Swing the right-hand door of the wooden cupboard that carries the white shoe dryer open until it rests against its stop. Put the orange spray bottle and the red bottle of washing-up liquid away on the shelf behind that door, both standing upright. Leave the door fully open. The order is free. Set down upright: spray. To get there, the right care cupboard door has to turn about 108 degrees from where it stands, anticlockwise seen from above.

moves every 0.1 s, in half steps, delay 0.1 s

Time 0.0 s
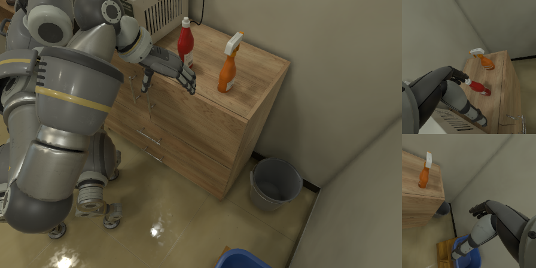C554 R490599351500600500598500520081t513490603i518589604m503590605r489590602l476588586e444602286 L464600447500600500402500480081t513510603i518411604m503410605r489410602l476412586e425580518

hold
R501506503502500501500t500501500i500499500r500498500l500498501
R504514508506498502500t500512503i500494502m500497501r500495500l500497502
R511532518511496506500t500501500i500499500m500498500r500499500l500499500
R516550528518494508500t500502501i500497501m500496500r500497500l500498501
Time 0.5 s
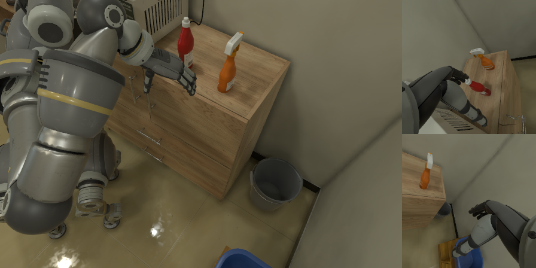C554 R491602352499600503598500521080t513495605i518586605m503588606r490586602l476586587e444603286 L464600447500600500402500480081t513510603i518411604m503410605r489410602l476412586e425580518

R522568536524492510500t500501499i500497500m500496499r500496500l500497502
R526582544530490512500t500503500m500496500l500498501
R527588548533490515500t500505500i500500499m500495500r500495500l500498501
R526588550533490515500i500502499m500495500r500496500l500498501
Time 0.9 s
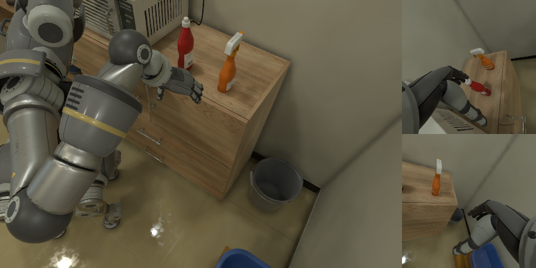C554 R495617362490597522596504528073t513497604i517580607m503584605r490583602l477582589e443609284 L464600447500600500402500480081t513510603i518411604m503410605r489410602l476412586e425580518

R518588550532492512500t500505500i500499498m500495500r500495500l500497501
R505588550532492510500t500503500i500502499m500499500r500498500l500498501
R492588552535494509500t500515500i500499500m500496500r500499500
R481588553536494507500t500501500i500504499m500498500r500499500l500496502
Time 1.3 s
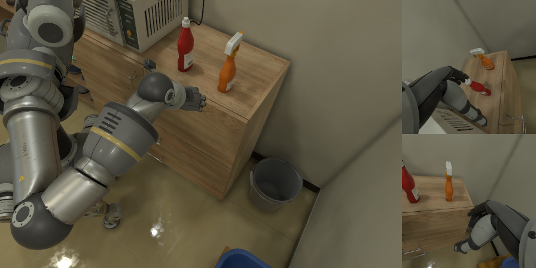C554 R498636373478588543593505535065t513502605i517580606m503579605r490578602l477580590e442616283 L464600447500600500402500480081t513510603i518411604m503410605r489410602l476412586e425580518

R475586553536494507500t500502500i500499499m500495500r500495500l500496501
R473586552536494507500t500499500i500495499m500495500l500496501
R472588554536496507500t500503500i500491500m500495500r500495500l500496500e510516503
R472588554536496507500i500490500m500495500r500495500l500495500e524518512
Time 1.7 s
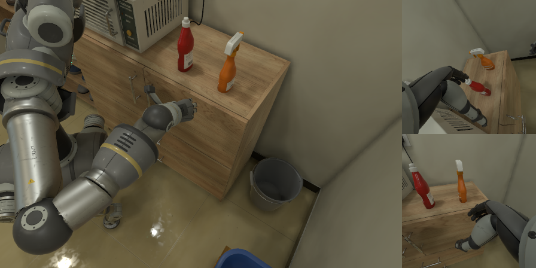C554 R492655386471572564592501540057t513506605i517577606m503573605r490574602l477575591e440621282 L464600447500600500402500480081t513510603i518411604m503410605r489410602l476412586e425580518

R473580552534496507500t500503500i500490500m500495500r500495500l500494500e531530516
R472576548531498508500t500503500i500497500m500495500r500495500
R472572550529500507500t500503500i500496500m500495500r500495500l500496500
R466572554527504507500t500503500i500496500m500495500r500495500e550538535
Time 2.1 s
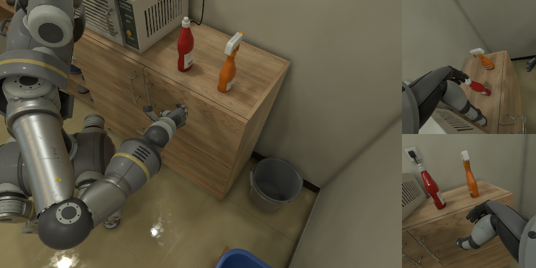C554 R486672397466552578591496542045t513510605i517568606m504568605r490568602l477568591e446627285 L464600447500600500402500480081t513510603i518411604m503410605r489410602l476412586e425580518

R460572561527508507500t500504500m500497500r500497500e558542544
R457570562523514507500
R450568566522516509500t501516497i500492498m500495499
R450566566522518509500t500501500i500500499m500499500
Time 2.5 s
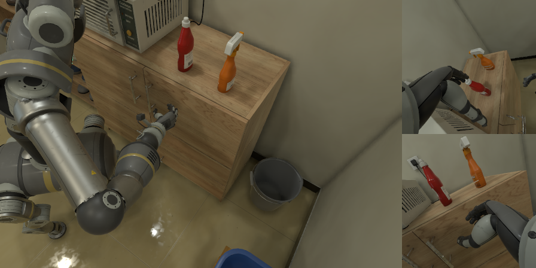C554 R476687411469534589594494535037t513514605i517563606m504564605r490564602l477566591e458637294 L464600447500600500402500480081t513510603i518411604m503410605r489410602l476412586e425580518

R447564567522518511500i500502500m500501500
R447564569520518510500
R449562568520518509500t500497500e502598580
R453554567518516508500
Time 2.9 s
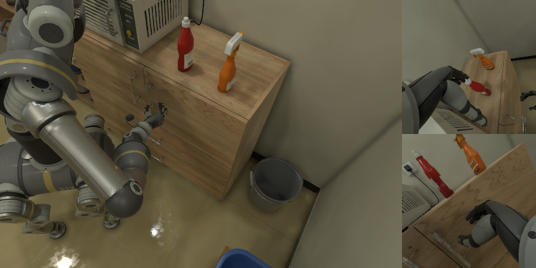C554 R465701426480517596598497521036t513515605i517564605m504564605r490564602l477566591e463658309 L464600447500600500402500480081t513510603i518411604m503410605r489410602l476412586e425580518

R460546567515512507500
R471534564509508505500
R481520559505506504500
R489510553
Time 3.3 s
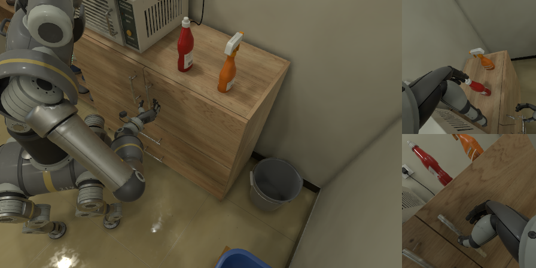C554 R458709441487507599599500513037t513515604i517564605m504564605r490564602l477566591e461675326 L464600447500600500402500480081t513510603i518411604m503410605r489410602l476412586e425580518

R492504544500500500500e506516542
R497502529
R499500516
R500500506
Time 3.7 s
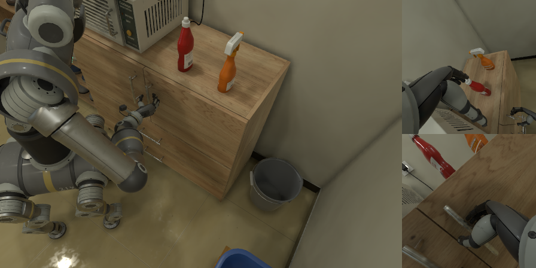C554 R456710449488506599599500512037t513515604i517564605m504564605r490564602l477566591e461680335 L464601447500600500402500480081t513510603i518411604m503410605r489410602l476412586e425580518

hold
hold
R499500502t500501500i500499500r500499500l500498500
Rt500504500i500496500m500496500r500496500l500495500
R499500502t500505500i500495500m500495500r500495500l500494500
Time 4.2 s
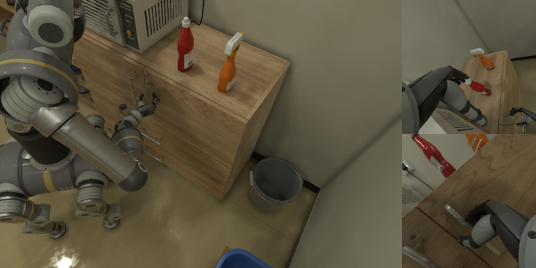C554 R456710450488506599599500512036t513515604i517563605m504564605r490564602l477565591e461680336 L464600447500600500402500480081t513510603i518411604m503410605r489410602l476412586e425580518

R501500503t500505500i500495500m500495500r500495500l500494500
R501498504t500504500i500495500m500495500r500495500l500495500
R499498504t500504500i500495500m500495500r500495500l500495500
R499498504t500504500i500495500m500495500r500495500l500495500
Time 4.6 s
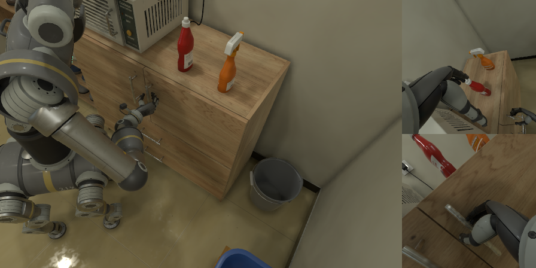C554 R456710450488507599599500512024t513520604i517557605m504557605r490557602l476558591e461680336 L464600447500600500402500480081t513510603i518411604m503410605r489410602l476412586e425580518

R499500504t500504500i500495500m500495500r500495500l500495500
R499500504t500504500i500495500m500495500r500495500l501495500
Rt500504500i500495500m500495500r500495500l501495500
R499498497t500505500i500495500m500495500r500495500l500495500
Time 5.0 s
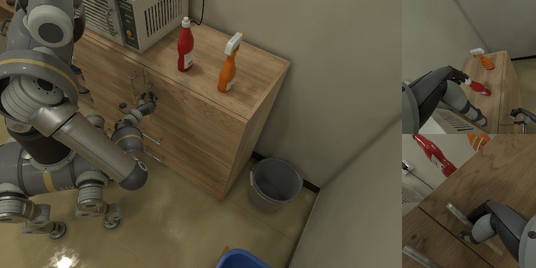C554 R456710451488507599599500512014t513525605i517551605m504551605r490551602l477552592e461681337 L464600447500600500402500480081t513510603i518411604m503410605r489410602l476412586e425580518

R494500492t500505500i500495500m500495500r500495500l500496500
R489500482500502500500t500505500i500495500m500495500r500495500l500501500
R483500469500504500500t500505500i500494500m500495500r500495500
R474502450500504500500t500505500i500498499m500495500r500498499
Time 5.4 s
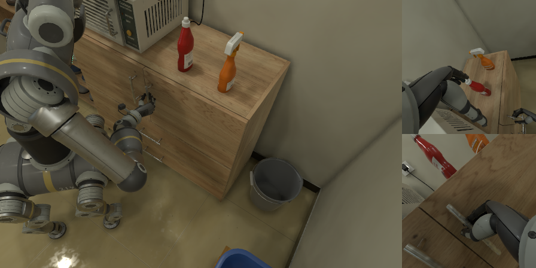C554 R455710449489506599599499511005t513531605i518549607m503547606r489549604l476552592e460681335 L464601447500600500402500480081t513510603i518411604m503410605r489410602l476412586e425580518

R466502428499506502500t500505500m500499499
R463500417499508502500t500504499i500493498m500498499r500496498l500499500e474488437
R466500409500508500500t502519491i499486495m500495497r501495498e473480433
R470500402500508500500t505532479i498478490m501490494r501493497l500498499e469476427
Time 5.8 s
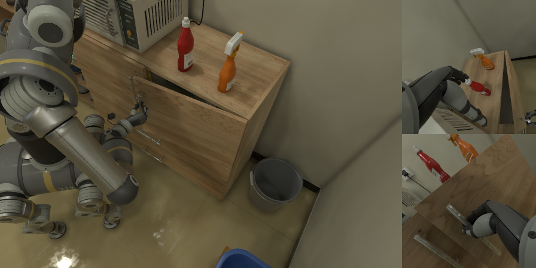C554 R449710434494507600600500506000t513534605i518545606m503543605r489546603l477551592e455680325 L464600447500600500402500480081t513510603i518411604m503410605r489410602l476412586e425580518

R476500398500510500500t506538472i497475486m501489493r501494497l501497499e467470425
R482500398500510500500t506536474e468464429
R490500398502510501500t506533477m499493496r500498499e471456432
R497500396502510501500t506532477i497476486r500499500e473450435
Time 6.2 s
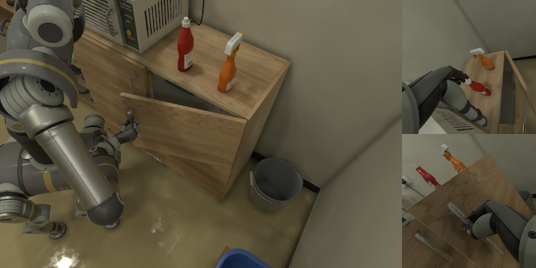C554 R443710412500507600600500500000t513539602i518543605m504537602r490541601l477551591e448673309 L464600447500600500402500480081t513510603i518411604m503410605r489410602l476412586e425580518

R502500396501508498500
R508500396501508498500e458444434
R514500395500510500500
R518500397500510500500r500497499
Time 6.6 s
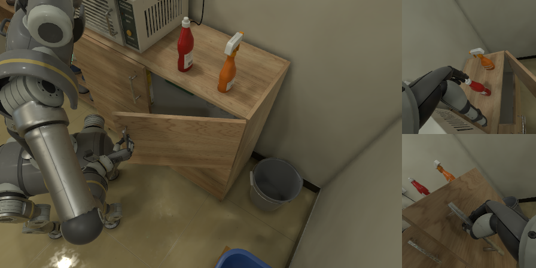C554 R443710386508507599600500492000t514539602i518543605m506537602r490541601l477550591e438659291 L464600447500600500402500480081t513510603i518411604m503410605r489410602l476412586e425580518

R524500398500508500500
R530500400502508501500l501497499
R536500400500510500500t504532478r501498499
R537502403500508500500t504531478i497475486l500499500
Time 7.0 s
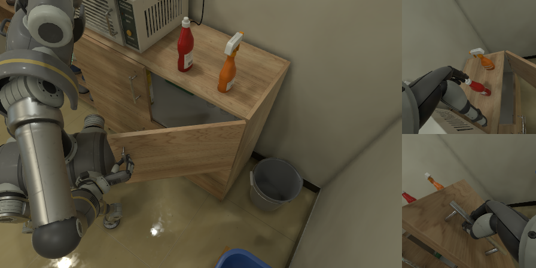C554 R447710367514506599599500486000t514540602i518543605m506537602r490538600l477548591e434649285 L464600447500600500402500480081t513510603i518411604m503410605r489410602l476412586e425580518

R539500405500508500500t505532476i497476486
R542500406500508500500i497475486
R546500408500510500500
R552500409500510500500
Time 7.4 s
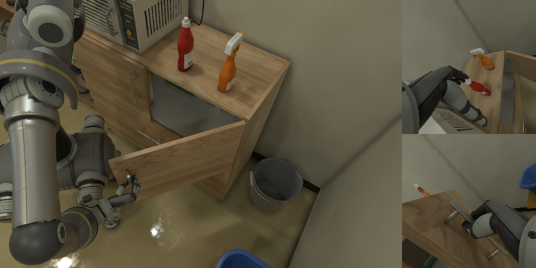C554 R458710343521507598598500479000t514540602i518544606m506538602r491538599l477548591e429637280 L464600447500600500402500480081t513510603i518411604m503410605r489410602l476412586e425580518

R555500415500508500500
R555500421500508500500
R553500427500508500500
R546500441500506500500
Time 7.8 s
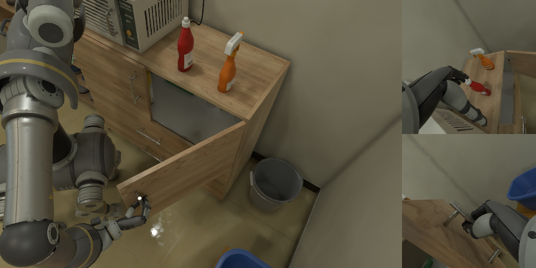C554 R469710328525507596597500474000t514540602i518544606m506538602r491538599l477548591e428634279 L464600447500600500402500480081t513510603i518411604m503410605r489410602l476412586e425580518

R537500455500506500500l500499500
R524500472
R512500483t503525484i497480491m499495498
R505502491t501509495i499493497m499498499l501500500
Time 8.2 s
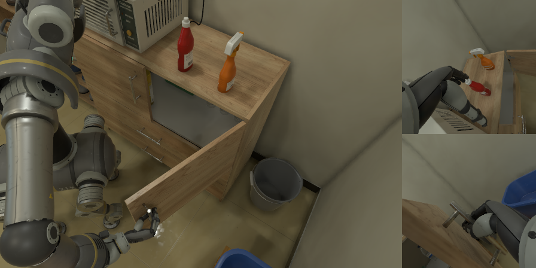C554 R476710319528506596596500472000t514540602i518544606m506538602r491538599l477548591e428634279 L464600447500600500402500480081t513510603i518411604m503410605r489410602l476412586e425580518

R501502496t500499500i500500499m500501500l500501500
Rr500501500
R500500500i500501500m501502500r500502500l500502500
R504500501t500500499r500502500
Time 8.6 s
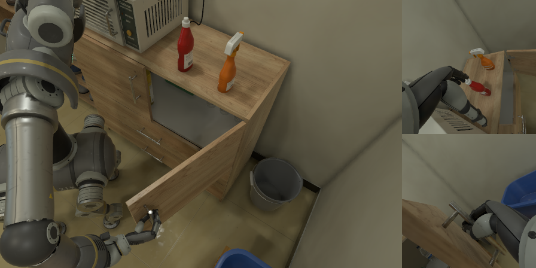C554 R477710318528506596596500471000t515538602i519546606m505538602r491538599l477549591e428634279 L464600447500600500402500480081t513510603i518411604m503410605r489410602l476412586e425580518

R504500499t499497500i500503500m501505501r500506501l500504500
R504500499t498491501i500506499m501510502r500509501l500507500
R504500499t498486502i500509499m500511502r499513502l500509500
Rt498483503i500510500m499516503r499514502l500510500
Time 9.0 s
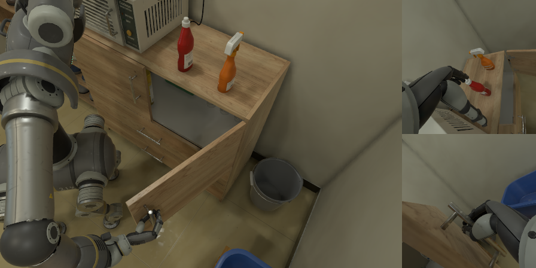C554 R478710318529506596596500471001t515534602i519550606m506545603r491546600l477555591e429634279 L464600447500600500402500480081t513510603i518411604m503410605r489410602l476412586e425580518

Ri500508500r499511501l500508500
Rt499493501i499504500m498509501r500508501l500504500
Rm498504500r500504500l499500500
Rl500499500
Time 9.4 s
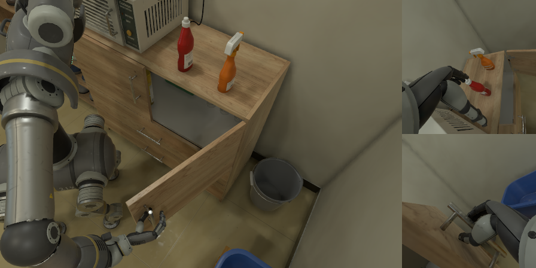C554 R478710318529507596596500471027t513520605i519559605m505558605r490559602l477563591e429634279 L464600447500600500402500480081t513510603i518411604m503410605r489410602l476412586e425580518

R499500497l500499500
R497500491
R491498476
R484498459500502500500
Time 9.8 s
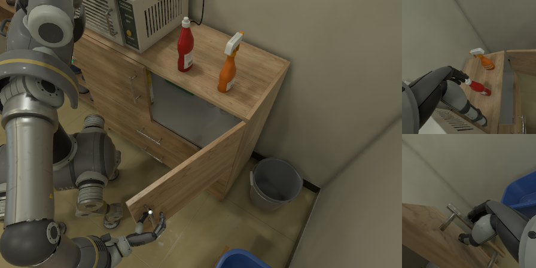C554 R477710316529506596596500471028t513519605i518559605m504559605r490560602l477562591e429634279 L464600447500600500402500480081t513510603i518411604m503410605r489410602l476412586e425580518

R470496449500504500500
R451496449497508501500
R431496459497514501500
R418494482497520501500
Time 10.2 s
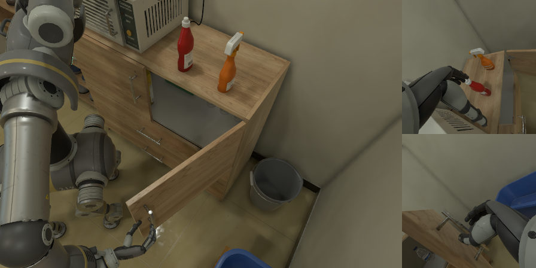C554 R469709306533508594594500467028t513519605i518559605m504559605r490560602l477562591e426632278 L464600447500600500402500480081t513510603i518411604m503410605r489410602l476412586e425580518

R413492510497526501500
R420492542495528503500
R434492567495528503500
R454490584497528503500
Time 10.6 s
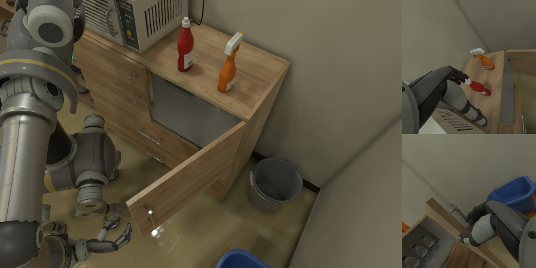C554 R452708310551511586586500449028t513519605i518559605m504559605r490560602l477562591e423630277 L464600447500600500402500480081t513510603i518411604m503410605r489410602l476412586e425580518

R477490591497526501500
R508488588497520501500
R531488575497514501500
R543492549497510501500
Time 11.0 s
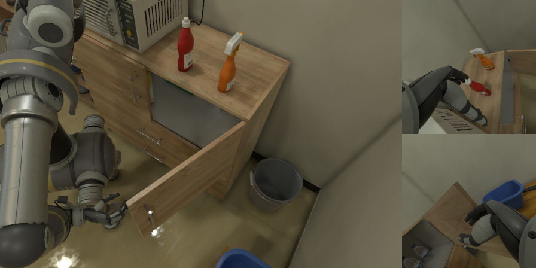C554 R450705329565514575575501434028t513519605i518559605m504559605r490560602l477562591e424635278 L464600447500600500402500480081t513510603i518411604m503410605r489410602l476412586e425580518

R546494519498508499500
R547496490500508500500
R548496469499508502500
R551496458497510501500
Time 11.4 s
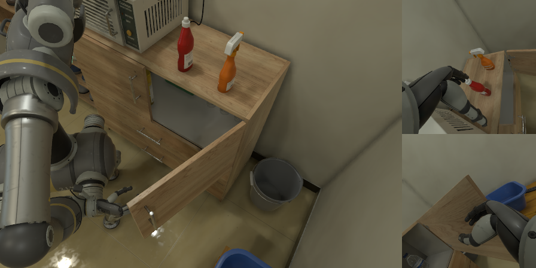C554 R460704331570515570571500429028t513519605i518559605m504559605r490560602l477562591e425636279 L464600447500600500402500480081t513510603i518411604m503410605r489410602l476412586e425580518

R555494452497512501500
R562494450499514502500
R568492450499516502500
R572492452497518503500
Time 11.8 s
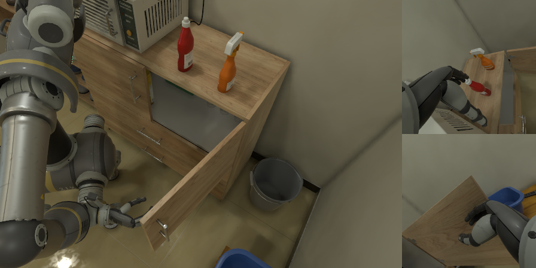C554 R475703319577517562563500422028t513519605i518559605m503559605r490560602l477562591e425629277 L464600447500600500402500480081t513510603i518411604m503410605r489410602l476412586e425580518

R573492454497518503500
R576492459499518504500
R577492462499518504500
R576492465497516501500
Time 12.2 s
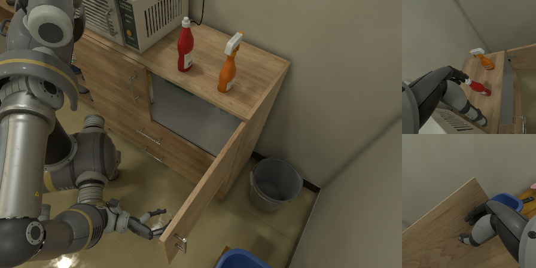C554 R490701310583519552553501415028t513519605i518559605m503559605r490560602l477562591e425626277 L464600447500600500402500480081t513510603i518411604m503410605r489410602l476412586e425580518

R574492471497516501500
R572494477499518504500
R569494482499516504500
R562494484499512502500
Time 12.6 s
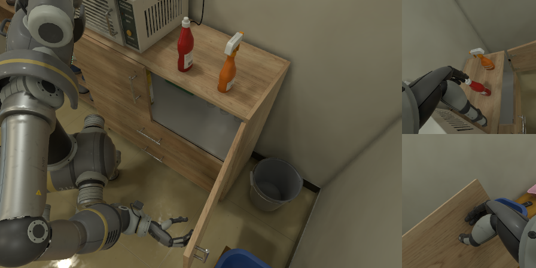C554 R506700304589521541542500409028t513519605i518559605m503559605r490560602l477562591e427628278 L464600447500600500402500480081t513510603i518411604m503411605r489410602l476412586e425580518

R549496486499508502500
R537498489499506502500
R526500490
R522500490
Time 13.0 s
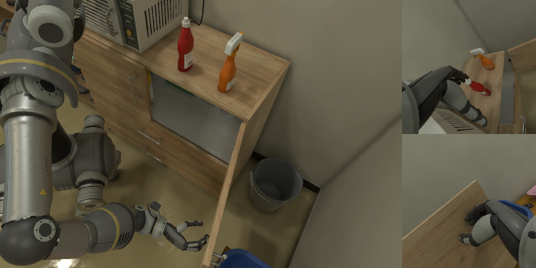C554 R516699301591523536537501407028t513519605i518559605m503559605r490560602l477562591e430630279 L464600447500600500402500480081t513510603i518411604m503410605r489410602l476412586e425580518

R517500493
R512500495
hold
R496498501i500503500
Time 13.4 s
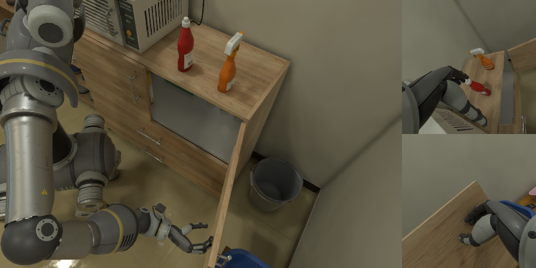C554 R519699300591523536537500407027t513519605i518557605m503559605r490560602l477562591e431631279 L464600447500600500402500480081t513510603i518411604m503410605r489410602l476412586e425580518

R480496504
R460496506
R445494508
R434492508
